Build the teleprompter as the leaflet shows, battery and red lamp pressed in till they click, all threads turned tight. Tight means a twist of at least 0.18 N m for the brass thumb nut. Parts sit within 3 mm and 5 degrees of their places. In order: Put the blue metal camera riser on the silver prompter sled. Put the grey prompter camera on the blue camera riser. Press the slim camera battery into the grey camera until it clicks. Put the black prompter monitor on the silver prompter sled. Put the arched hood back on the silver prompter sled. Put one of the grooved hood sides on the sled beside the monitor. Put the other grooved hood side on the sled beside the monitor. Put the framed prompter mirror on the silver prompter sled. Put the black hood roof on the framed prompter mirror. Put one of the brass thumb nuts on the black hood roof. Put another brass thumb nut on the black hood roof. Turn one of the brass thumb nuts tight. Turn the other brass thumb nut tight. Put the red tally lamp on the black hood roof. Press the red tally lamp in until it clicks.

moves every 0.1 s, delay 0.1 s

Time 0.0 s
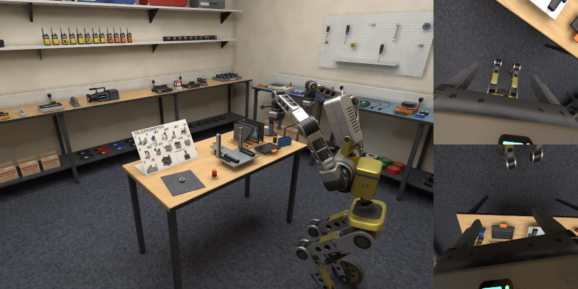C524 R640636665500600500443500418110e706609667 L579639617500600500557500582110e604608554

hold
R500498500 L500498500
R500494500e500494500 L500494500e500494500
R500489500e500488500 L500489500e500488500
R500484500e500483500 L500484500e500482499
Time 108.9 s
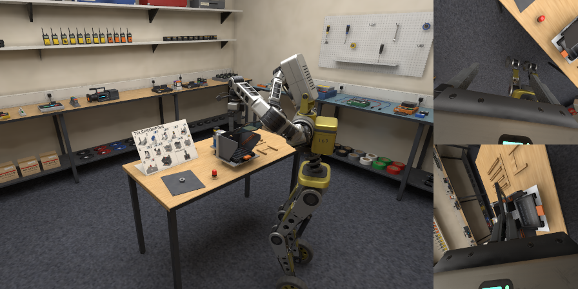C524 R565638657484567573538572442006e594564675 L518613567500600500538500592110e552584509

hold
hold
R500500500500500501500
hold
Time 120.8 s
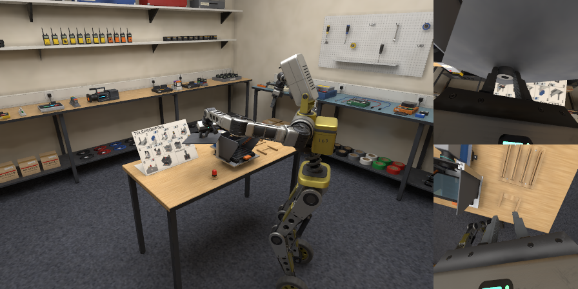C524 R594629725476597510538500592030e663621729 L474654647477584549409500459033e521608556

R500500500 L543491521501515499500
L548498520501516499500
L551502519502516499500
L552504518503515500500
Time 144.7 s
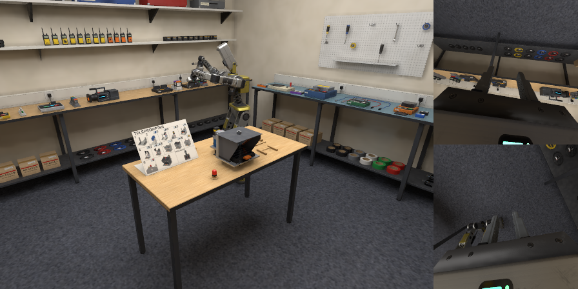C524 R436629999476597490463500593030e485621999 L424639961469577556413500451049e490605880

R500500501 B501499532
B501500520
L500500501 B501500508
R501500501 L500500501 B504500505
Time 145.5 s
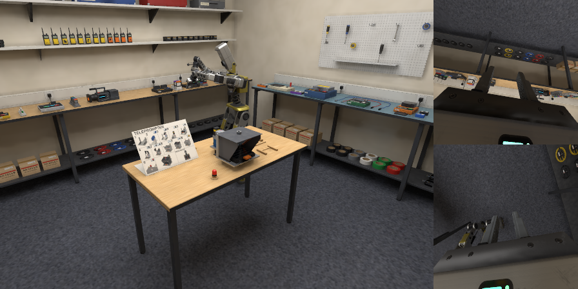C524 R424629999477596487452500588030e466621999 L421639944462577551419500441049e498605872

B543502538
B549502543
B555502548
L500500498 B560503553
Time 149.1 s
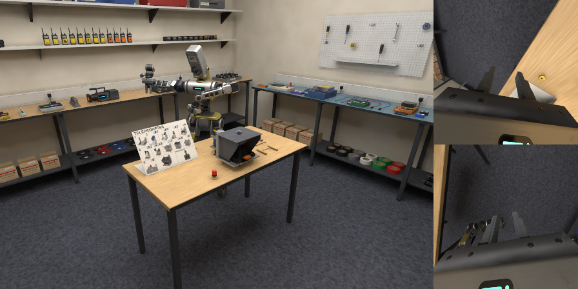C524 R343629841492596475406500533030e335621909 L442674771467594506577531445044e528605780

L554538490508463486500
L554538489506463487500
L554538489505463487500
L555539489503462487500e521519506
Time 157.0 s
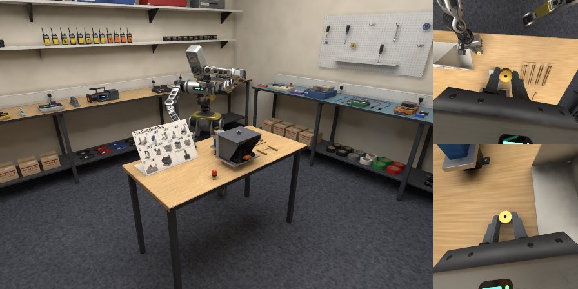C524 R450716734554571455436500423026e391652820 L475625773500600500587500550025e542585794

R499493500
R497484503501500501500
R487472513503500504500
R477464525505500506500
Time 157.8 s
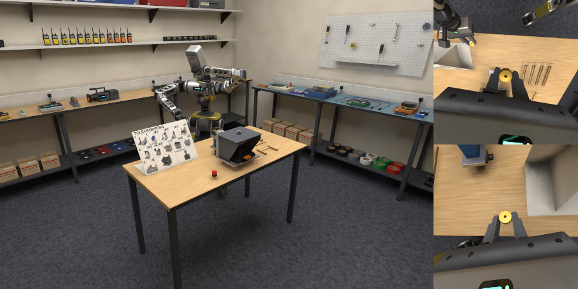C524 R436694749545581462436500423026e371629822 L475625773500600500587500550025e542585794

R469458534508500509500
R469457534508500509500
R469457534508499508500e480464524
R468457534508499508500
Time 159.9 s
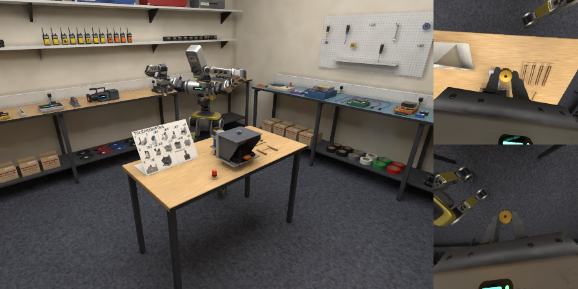C524 R386625805500600500436500423026e347584863 L475625773500600500587500550025e542585794

B477500480
R500499502 B468501472
B460502464
L500499501 B453502457
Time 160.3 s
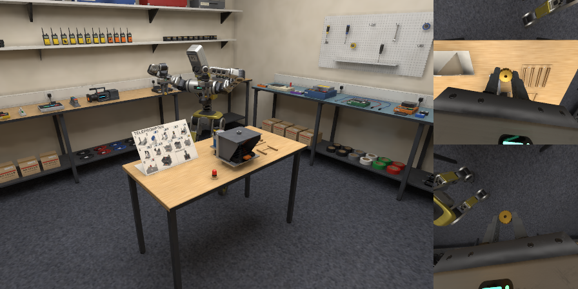C524 R384625820500600500431500428026e349584878 L471625783500600500590500544025e541585798

R500500501 B446502451
L499499501 B441503446
R500499502 B437503442
R501499501500501500500 B434504439
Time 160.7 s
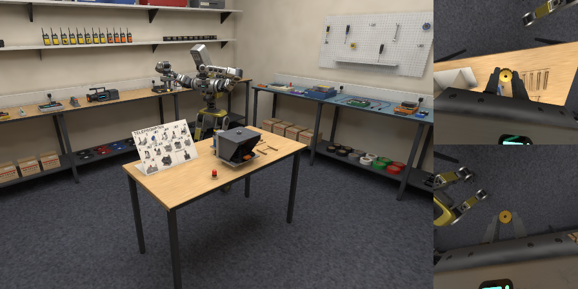C524 R386625856500600500421500439026e359585916 L466625805500600500596500529025e537585809

B432504437
B431504437
B432504437
B434504439
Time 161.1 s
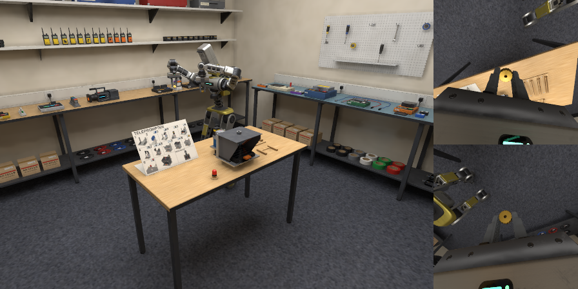C524 R395625898500600500410500456026e380585962 L464625833500600500599500511025e534585823

R500500499 B437504442
B442503447
B448502452
B455502458
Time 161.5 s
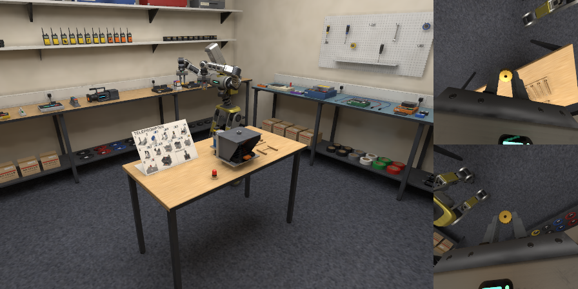C524 R410625934500600500404500472026e407585999 L467625859500600500600500493025e534585837

B462501465
B470501472
L500501499 B478500480
R499500498 B488500489
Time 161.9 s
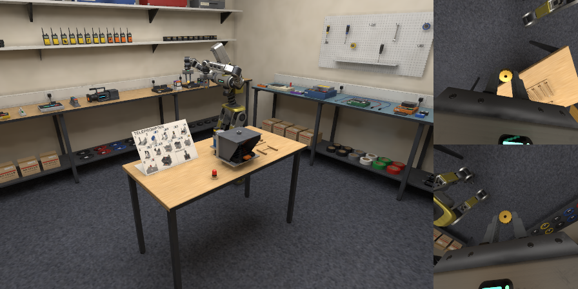C524 R422625954500600500402500482026e427585999 L470625873500600500599500483025e535585845

L500501498 B495500495
R499501498 B496500492
B491500483
B484500472
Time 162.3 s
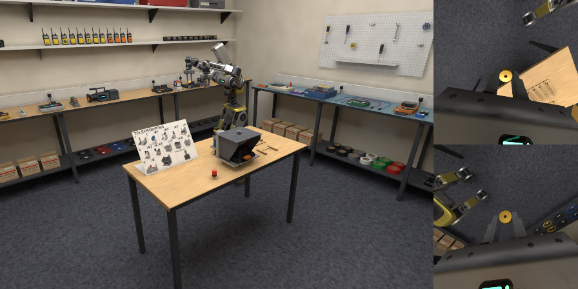C524 R423625957500600500401500485026e432585999 L470625875500600500598500481025e536585847

R501499502 L501498502 B477501461
L500499502 B472501452
B467501444
R501500501 B464502438
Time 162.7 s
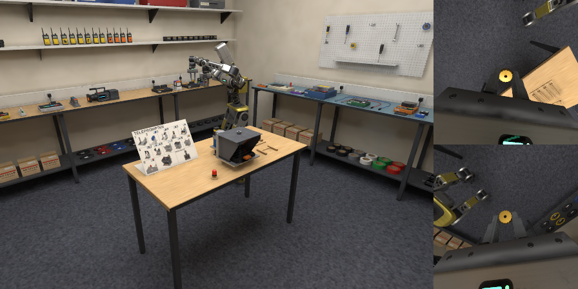C524 R433625976500600500400500497026e448585999 L469625889500600500595500469025e530585851

B461503432
R501499500 B458503427
R500499500 L500500500 B456503423
B455503421
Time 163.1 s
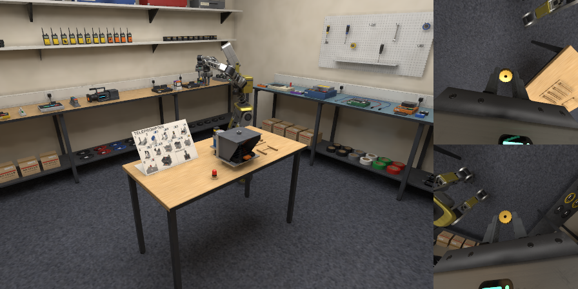C524 R454625999500600500402500519026e481585999 L470625911500600500586500449025e523585861

B455503421
B456503423
B458503425
B460503428
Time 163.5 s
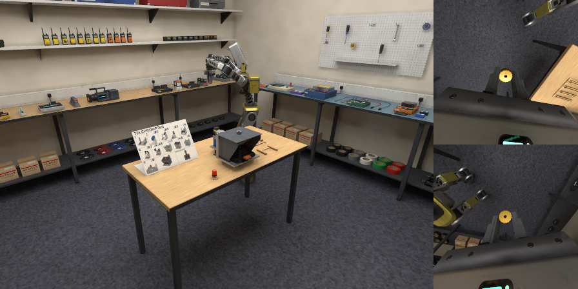C524 R484625999500600500409500541026e524585999 L478625935500600500572500430025e516585874

B462503434
B466502441
B470501448
L499500499 B475501456
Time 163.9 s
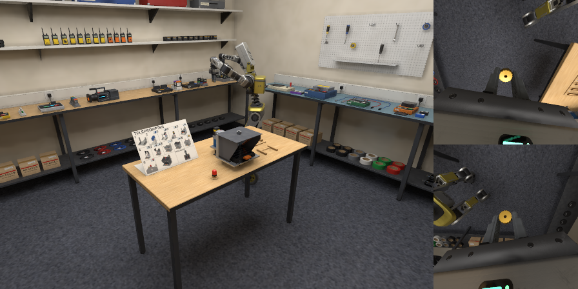C524 R512625999500600500419500558026e563585999 L488625952500600500557500418025e513585886

B481501466
R499500499 B487500476
B492500486
R498501500 L499501499
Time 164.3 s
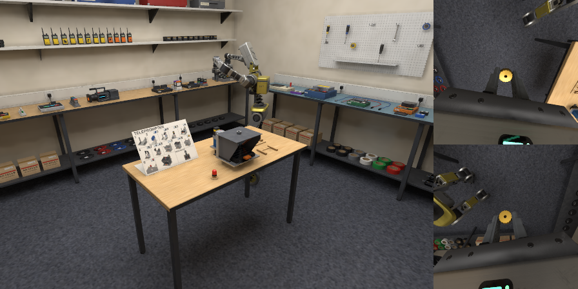C524 R526625999500600500425500566026e585585999 L493625960500600500548500413025e513585892

hold
R499500499
R500500500500499500500
hold
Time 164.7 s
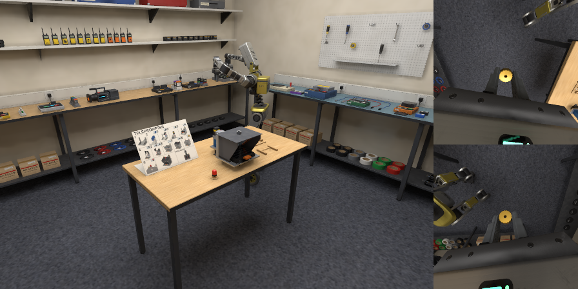C524 R526625999500600500425500566026e586585999 L493625960500600500548500412025e513585892

hold
hold
hold
B496500498
B490500495
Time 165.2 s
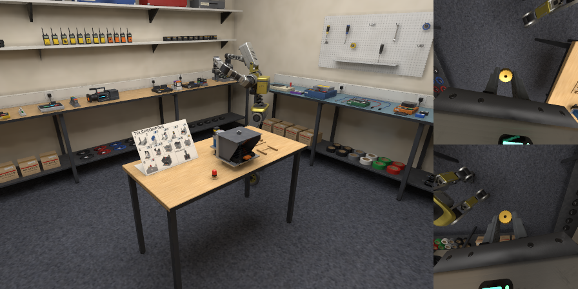C524 R526625999500600500424500565026e586585999 L494625960500600500548500412025e513585892

B484500492
B478500489
B473500486
B468501483
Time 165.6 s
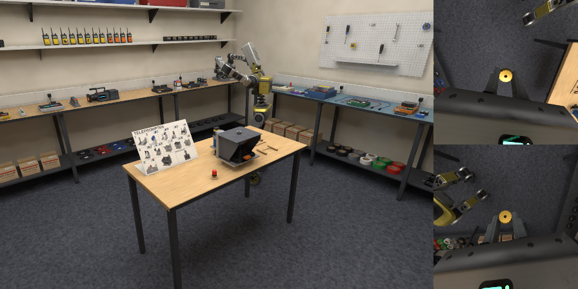C524 R536625999500600500426500567026e595585999 L500625960500600500546500411025e517585892

B463501480
B458501478
B453501476
B449501473
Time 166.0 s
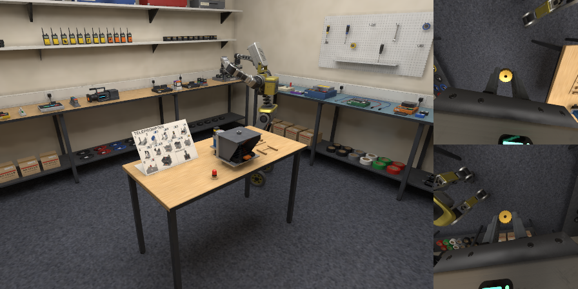C524 R556625999500600500431500572026e616585999 L516625960500600500540500408025e527585891

B445501471
B441502469
R501500500 B438502467
B435502466
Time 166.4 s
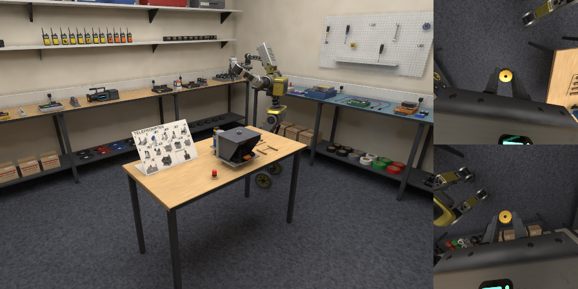C524 R586625999500600500437500578026e648585999 L538625958500600500532500405025e543585888

B433502465
B431503464
L500500500 B429503463
B428502462
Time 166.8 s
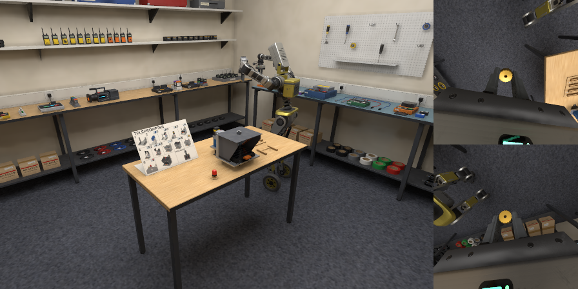C524 R622625999500600500446500584026e685585999 L564625953500600500521500402025e561585883

B427502461
B426503461
B426503462
R500499499 B427502462
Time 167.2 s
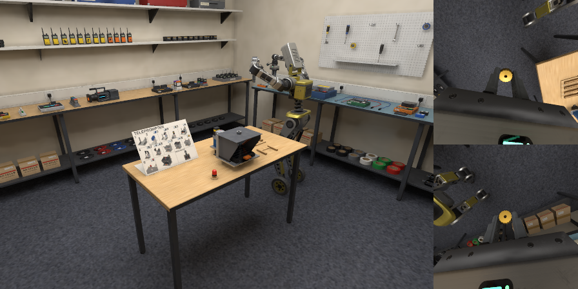C524 R658625999500600500457500590026e723585999 L592625945500600500509500400025e581585876

B429502462
B430503463
B432503464
B434502466
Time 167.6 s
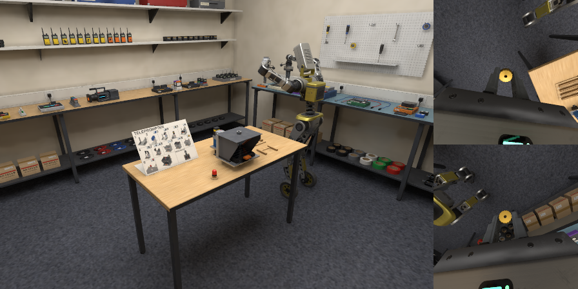C524 R691625994500600500467500594026e758585999 L618625933500600500498500400025e599585866

B437501467
B440501469
B444502470
R499500500 B448502472
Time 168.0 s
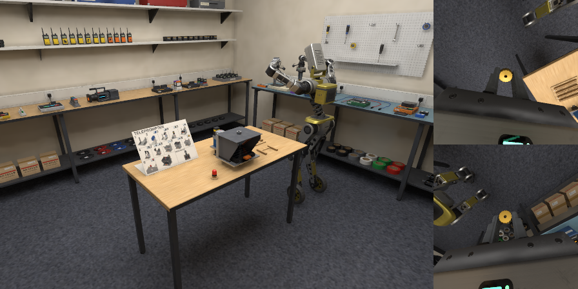C524 R718625974500600500477500597026e786585973 L640625921500600500488500401025e614585856

B452501475
B456501477
B461501479
B466500482
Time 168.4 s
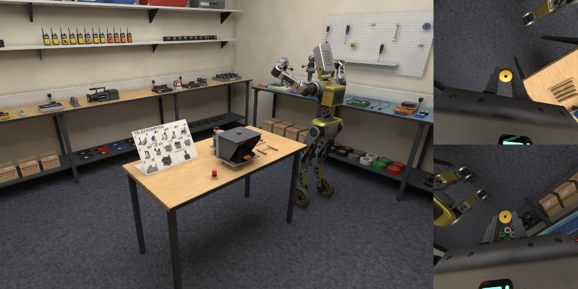C524 R737625957500600500484500599026e805585950 L655625910500600500480500402025e625585847

R498500501 L499500500 B471500485
B477500488
B482500491
B488500494
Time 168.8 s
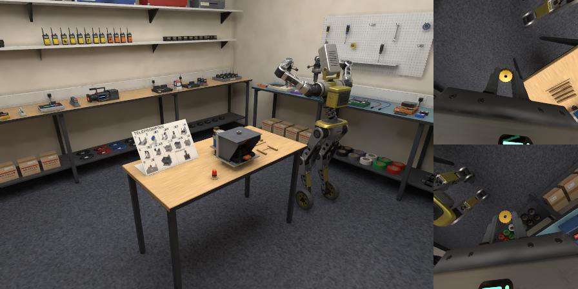C524 R747625947500600500488500599026e816585935 L663625903500600500476500403025e631585841

R500501500 B494500497
hold
hold
hold
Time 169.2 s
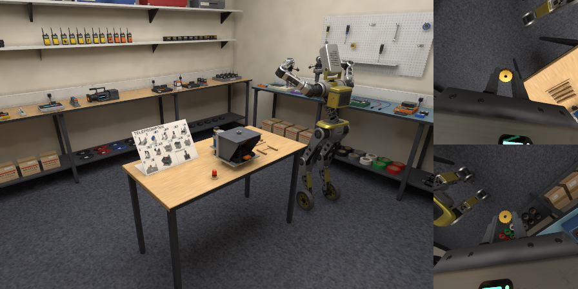C524 R749625945500600500489500599026e819585932 L664625902500600500476500403025e633585839

hold
hold
B498500498
B493500494
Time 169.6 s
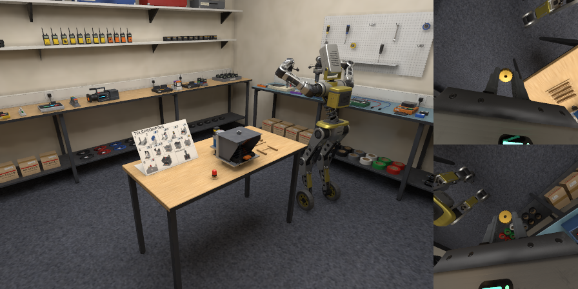C524 R749625945500600500489500599026e818585932 L664625902500600500475500403025e632585839

B488500489
B483500485
B478500481
B474501476
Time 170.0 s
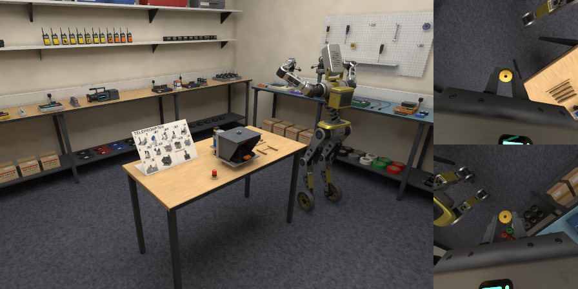C524 R756625939500600500493500600026e823585925 L669625900500600500472500404025e635585839

B469501472
B465501468
R501500499 B461501465
L501500500 B457502461
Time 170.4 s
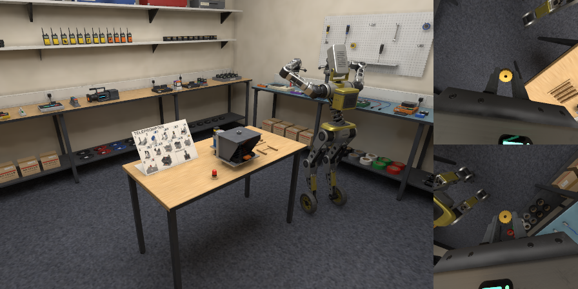C524 R771625926500600500502500600026e836585907 L681625894500600500463500407025e641585836

B453502458
B449502454
B445502451
R501499500 B442503448
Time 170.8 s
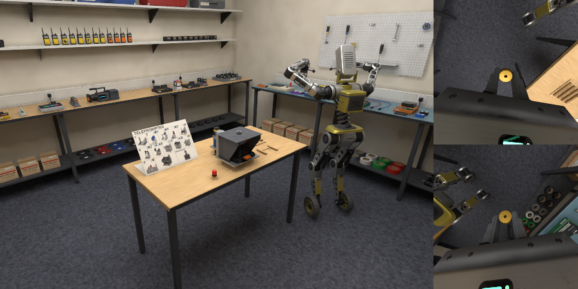C524 R791625902500600500515500599026e852585877 L698625883500600500451500413025e650585831

B440503445
B437503443
B434504441
B432504439
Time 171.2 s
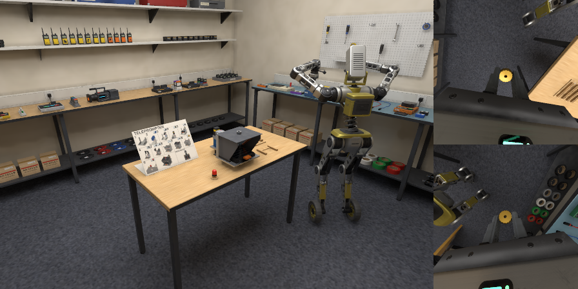C524 R812625870500600500532500595026e868585835 L717625866500600500437500422025e660585824

L500499499 B430504437
B429504435
B428505434
L499500500 B427505434
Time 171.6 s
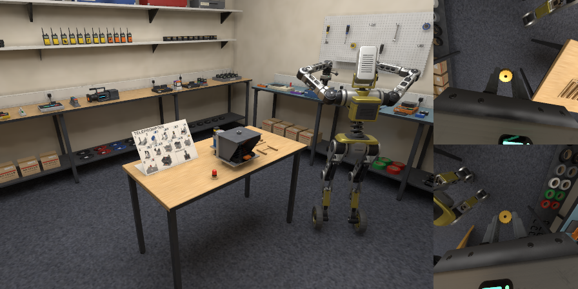C524 R828625828500600500549500587026e876585784 L735625843500600500423500436025e670585813

B426504433
B426504433
B426505433
B426505433
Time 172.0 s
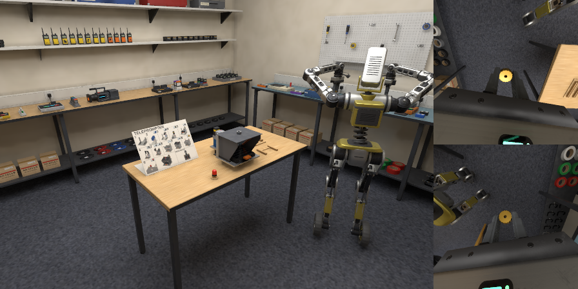C524 R836625782500600500566500575026e874585729 L748625816500600500412500453025e679585799

B426504433
B428504435
B429504436
B431504437
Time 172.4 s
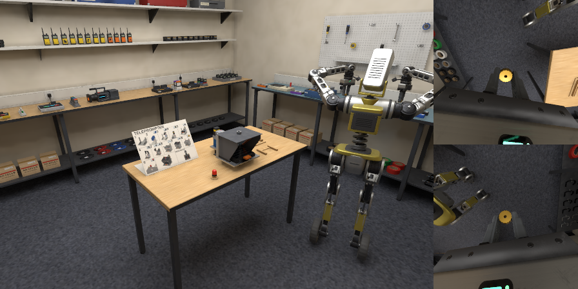C524 R835625735500600500580500560026e861585676 L755625787500600500404500471025e684585784

R499500500 B433504439
B435504441
B437503444
B440503446
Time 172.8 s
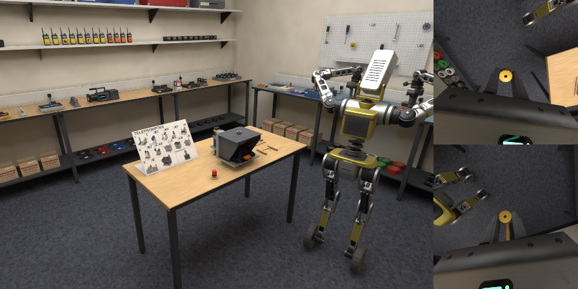C524 R825625694500600500590500544026e840585630 L756625759500600500401500490025e686585770

B443503449
B447502451
B450502455
R500500501 B454502458
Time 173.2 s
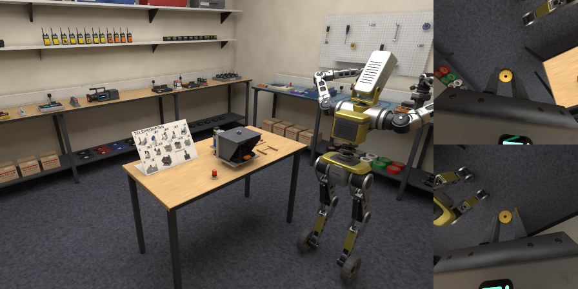C524 R812625662500600500595500530026e815585595 L753625737500600500400500505025e686585757

B457501462
B462501465
B466501469
L500500501 B471501473
